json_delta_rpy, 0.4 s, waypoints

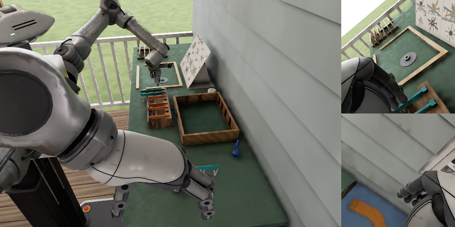R 442 -531 547, 0 0 -100, 100 0 0, 104, tips 9 -10 133, 25 112 135, 7 113 135, -11 113 131. L 467 533 166, -1 6 -100, 1 -100 -6, 17, tips 16 -34 134, 26 -67 136, 7 -67 135, -11 -43 71. Base. Camera 451 -729 852, 6 80 -59, 99 -10 -4

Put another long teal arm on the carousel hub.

{"right": {"position": {"x": 1.5, "y": 0.5, "z": -0.3}, "rotation": {"roll": -0.1, "pitch": 0.0, "yaw": 0.0}}, "left": {"position": {"x": 2.5, "y": 33.0, "z": -74.4}, "rotation": {"roll": 0.4, "pitch": -0.8, "yaw": 0.0}, "thumb": {"thumb_x": 0.3, "thumb_y": 0.0, "thumb_z": 0.0}, "middle": {"middle_x": 0.0, "middle_y": -0.1, "middle_z": 0.0}, "ring": {"ring_x": 0.0, "ring_y": 0.0, "ring_z": 0.1}}, "base": {"forward": -0.1, "left": -0.1, "turn_left": 0.0}}
